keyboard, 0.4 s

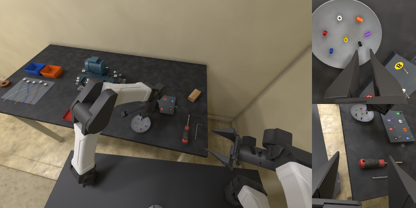R 206 472 169, -71 54 45, 45 -15 88, 75. L -83 652 371, -10 98 18, -48 -21 85, 18. Camera 696, 0 82 58, 100 0 0

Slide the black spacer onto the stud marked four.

L> a4 f3 s1 i11 q18 l22
